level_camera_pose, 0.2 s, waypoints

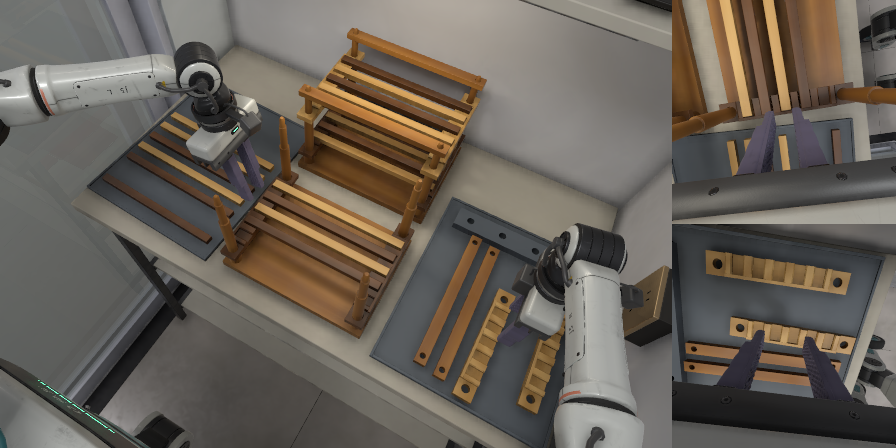R 327 749 255, 0 100 0, -49 0 -87, 53. L -132 721 502, 19 98 -10, -51 1 -86, 24. Base. Camera 846, 3 86 51, 100 -4 0
R582687314500600500451500413053 L467680376519598490449501414024 B500500500

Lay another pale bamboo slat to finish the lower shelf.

L456684382518598490452500412024 B501500500
